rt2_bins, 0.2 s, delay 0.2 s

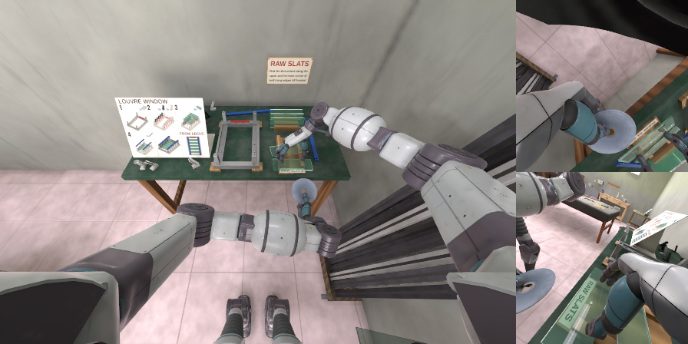R 685 -172 49, -20 0 -98, -11 99 2, 89, tips 24 1 153, 34 111 155, 10 111 153. L 489 -220 -5, 99 -11 -3, 1 -14 99, 0, tips 23 -48 153, 34 -67 155, 8 -65 154. Base. Head 0 54. Camera 112 2 726, 58 0 -81, 0 -100 0

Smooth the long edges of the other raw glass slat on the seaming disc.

0 128 128 128 128 128 128 72 128 128 128 128 128 128 128 128 128 130 133 129 129 156 122 255 127 129 127 128 128 128 128 128 128 128 128 128 128 128
